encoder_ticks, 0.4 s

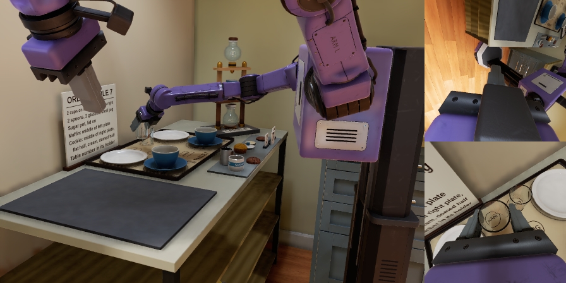R joints 64 46 112 64 -131 -70 -94, 725 -464 104, 59 -44 -68, -60 -80 0, 58. L joints 161 46 -4 66 31 -124 11, 458 481 368, -7 -53 -85, -22 -82 53, 0. Torso joints 738. Base. Camera 201 1000 464, 15 -95 -26, -99 -16 2
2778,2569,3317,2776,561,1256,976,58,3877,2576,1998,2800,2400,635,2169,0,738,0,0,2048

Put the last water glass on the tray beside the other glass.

2796,2504,3304,2655,546,1365,877,49,3878,2577,1997,2801,2400,635,2168,0,739,0,0,2048
